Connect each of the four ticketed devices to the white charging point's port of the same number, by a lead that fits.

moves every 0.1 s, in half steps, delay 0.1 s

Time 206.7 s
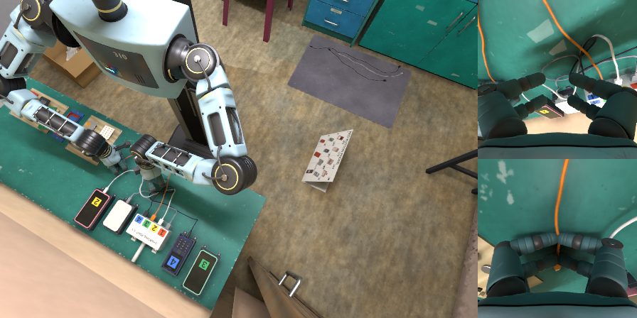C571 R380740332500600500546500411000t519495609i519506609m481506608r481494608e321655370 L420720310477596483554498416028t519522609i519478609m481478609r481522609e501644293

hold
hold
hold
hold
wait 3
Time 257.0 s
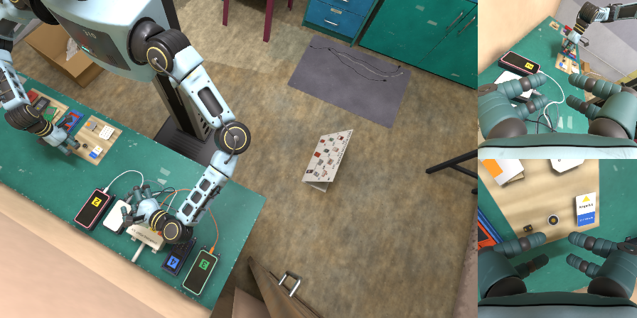C571 R337724345517598491567481428026t519479609i519521609m481520609r481479609e295657418 L413691285416528547531454583026t519521609i519479609m481479609r481520609e498657323

R467422492502580439500
R465432492507578436500
R461442493512576433500
R459448492515572430500
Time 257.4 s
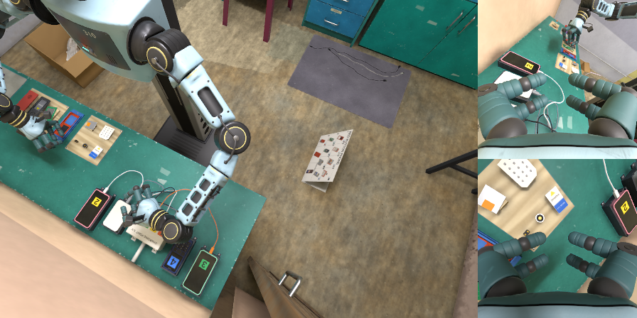C571 R333711343541588478521467408026t519479609i519521609m481520609r481479609e292650429 L413691285416528547531454583026t519521609i519479609m481479609r481520609e498657323

R456450494520568427500
R454454493525564424500
R452456495529560423500
R450458494533554422500
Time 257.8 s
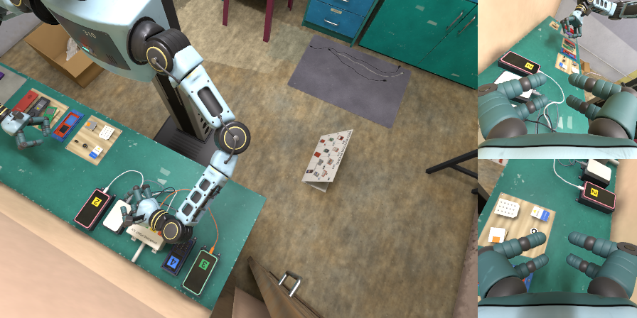C571 R326703342562571466472480406026t519479609i519521609m481520609r481479609e291647435 L413691285416528546531454583026t519521609i519479609m481479609r481520609e498657323

R450458496536550420500
R450460496538544419500
R453464499537536423500
R463472499530526437500
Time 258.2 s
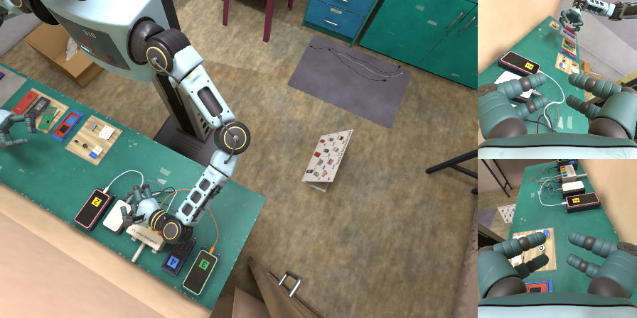C571 R318696341577547458445517418026t519479609i519521609m481520609r481479609e292648436 L413691285416528546531454583026t519521609i519479609m481479609r481520609e498657323

R473482500521516456500
R487490501510510474500
hold
R500498502501502496500
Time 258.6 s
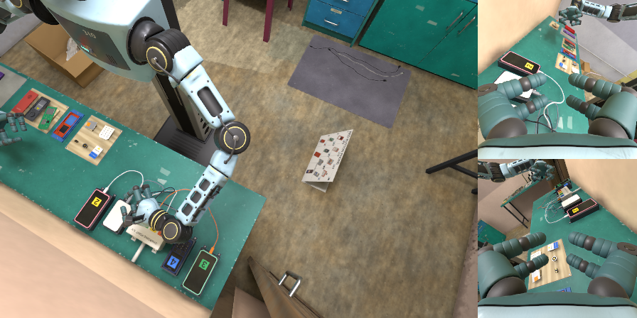C571 R313692340583530453445544429026t519479609i519521609m481520609r481479609e293651434 L413691285416528546531454583026t519521609i519479609m481479609r481520609e498657323

hold
hold
hold
B497504506
B493510516
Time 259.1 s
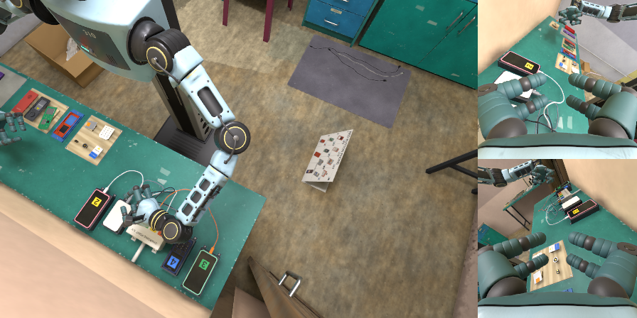C571 R313691340583529453445546430026t519479609i519521609m481520609r481479609e293651434 L413691285416528546531454583026t519521609i519479609m481479609r481520609e498657323

B488517528
B483523538
B477529548
B473534557
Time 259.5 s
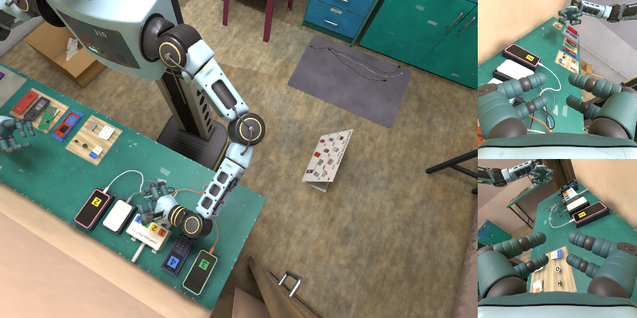C571 R326692334587528459450546426026t519479609i519521609m481520609r481479609e299651427 L430691287413528540524454585026t519521609i519479609m481479609r481520609e513656331

B470538565
B467542571
B464544575
B463546578
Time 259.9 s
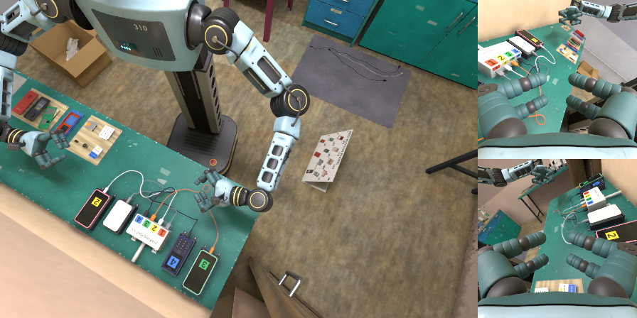C571 R363692323593528477465546418026t519479609i519521609m481520609r481479609e319651409 L474691296407528523508454589026t519521609i519479609m481479609r481520609e546656356

B462546579
B462546579
B464544576
B466542572
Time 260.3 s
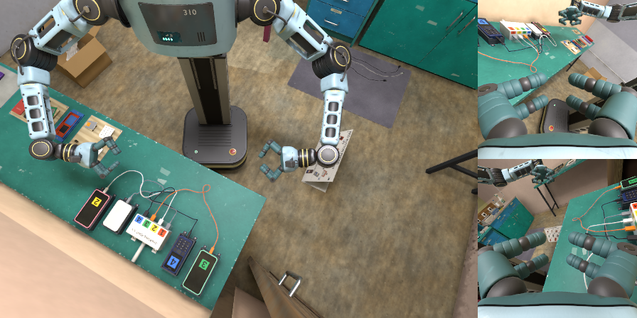C571 R410691320596529499485546412026t519479609i519521609m481520609r481479609e347651393 L525691320404528500487454588026t519521609i519479609m481479609r481520609e581656394

B469539566
B472535559
B477530550
B482524541
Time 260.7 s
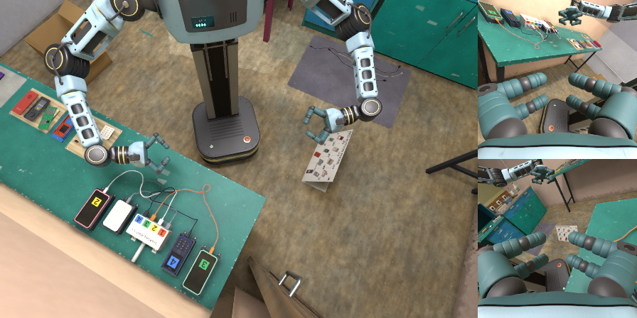C571 R450691326594529518503546411026t519479609i519521609m481520609r481479609e373651384 L562691349406528481470454584026t519521609i519479609m481479609r481520609e602657433

B487518530
B491511519
B497505508
B503503507
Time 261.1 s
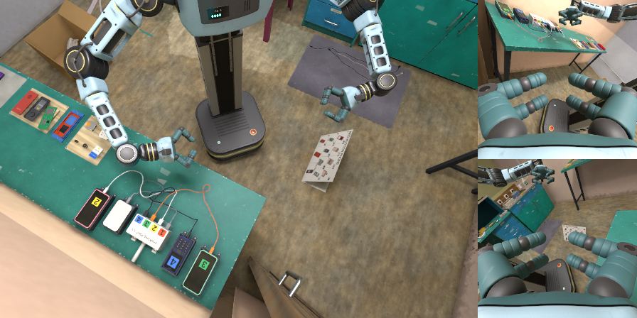C571 R469691332592529527512546412026t519479609i519521609m481520609r481479609e387651382 L578691365408528472462454580026t519521609i519479609m481479609r481520609e609657452

B509507515
B515514528
B521520539
B526525549
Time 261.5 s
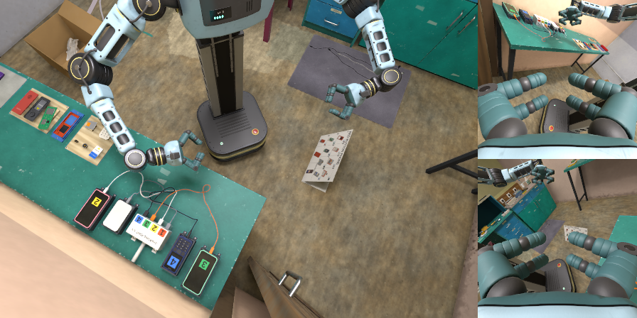C571 R476692328591528531516546412026t519479609i519521609m481520609r481479609e394651375 L584691367410529468458454578026t519521609i519479609m481479609r481520609e613657456

B531530558
B535534565
B537536571
B539538576
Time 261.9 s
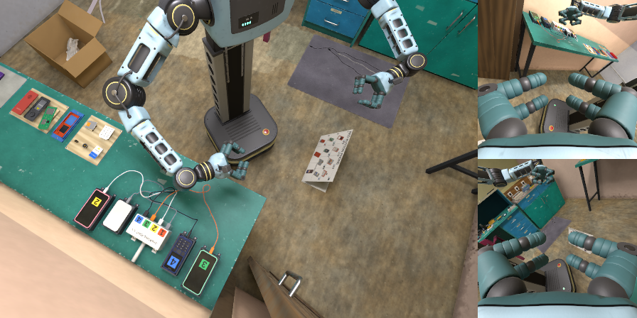C571 R515692320584528546530546416026t519479609i519521609m481520609r481479609e425651353 L615691377416528453445454570026t519521609i519479609m481479609r481520609e627657469

B540540578
B541541579
B540541578
B539539575
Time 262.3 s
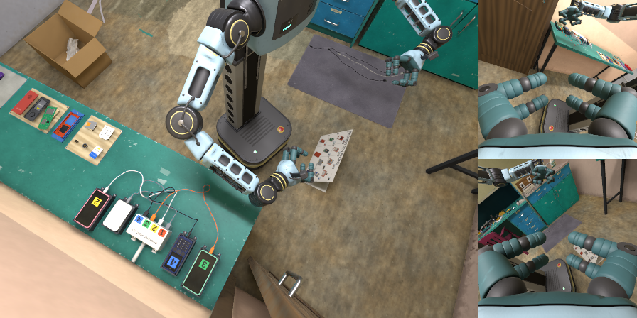C571 R567692320571529564549546426026t519479609i519521609m481520609r481479609e472651331 L651691398429528435431454555026t519521609i519479609m481479609r481520609e642656491

B536536570
B533532564
B529528556
B525524547
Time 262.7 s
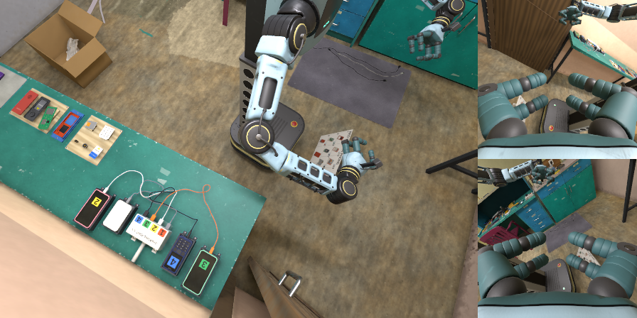C571 R615692331556529578564546438026t519479609i519521609m481520609r481479609e518651321 L680691425445528421420454540026t519521609i519479609m481479609r481520609e651656514

B520519537
B514513526
B508507515
hold
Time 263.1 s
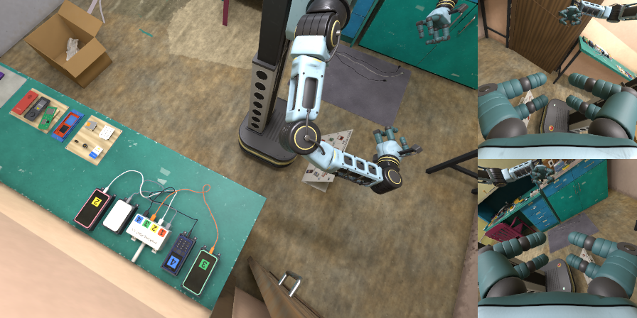C571 R639691342546529584570546446026t519479609i519521609m481520609r481479609e545651320 L693692442454528416416454530026t519521609i519479609m481479609r481520609e654656527

hold
hold
hold
hold
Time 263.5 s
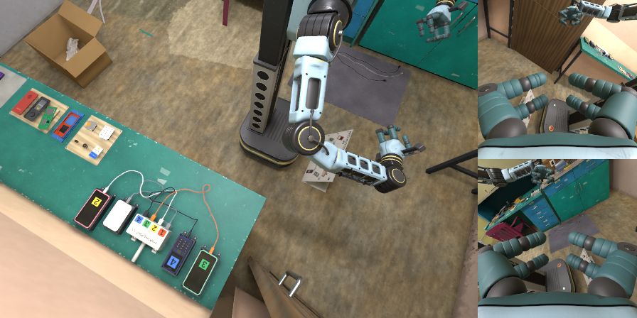C571 R640691342546529584571546446026t519479609i519521609m481520609r481479609e547651320 L693691443455528415416454529026t519521609i519479609m481479609r481520609e654656528

hold
hold
hold
hold
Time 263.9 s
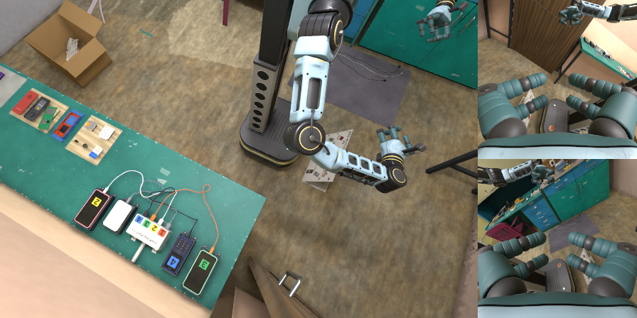C571 R641692342545529584571546446026t519479609i519521609m481520609r481479609e547651320 L694691443455528415416454529026t519521609i519479609m481479609r481520609e654657527

R498502501 L498502501
R500508502e502510500 L500508502e501510496
R500516502e502520500 L498516501e500518498
R498526501e502530500 L498526500e502528499
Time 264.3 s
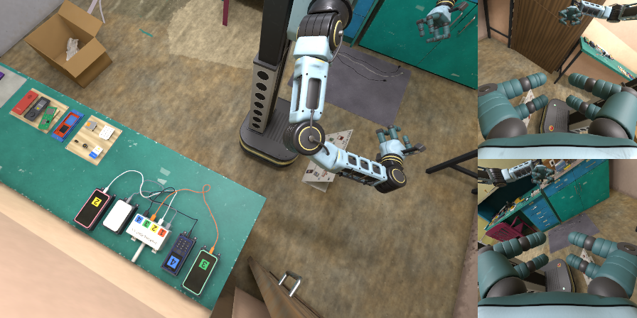C571 R640692342546529584571546446026t519479609i519521609m481520609r481479609e547651320 L694692443455528415416454529026t519521609i519479609m481479609r481520609e654657527

R498534500e502538500 L498534500e502536499
R498542500e502544500 L498542500e502546499
R498550500e502552500 L500550502e500552498
R498558501e504558501 L498558501e501558496
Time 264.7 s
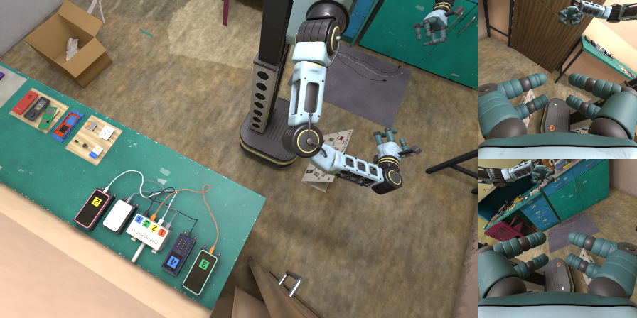C571 R640697342546529584571546446026t519479609i519521609m481520609r481479609e547657320 L694697443455528415416454529026t519521609i519479609m481479609r481520609e654662527

R498566501e505562503 L498564501e499562494
R498562501e504560501 L498562501e501560494
R498558501e504558501 L498558501e501558496
R498554501e502556500 L498554500e502556499
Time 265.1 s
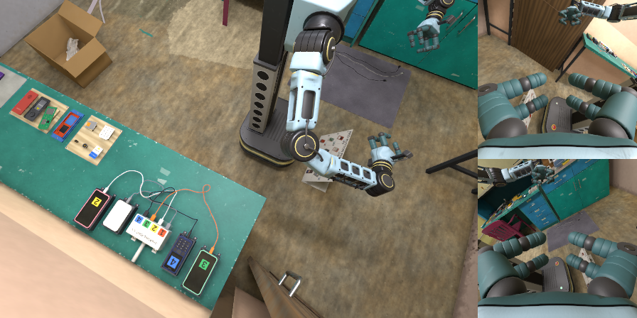C571 R640707342546529584571546446026t519479609i519521609m481520609r481479609e547666320 L694707443455528415416454529026t519521609i519479609m481479609r481520609e654672527

R498552501e502556500 L498552500e502556499
R498554501e502556500 L498554500e502556499
R500554500e502558500 L498554501e500556498
R500556500e504558501 L498556501e500558498
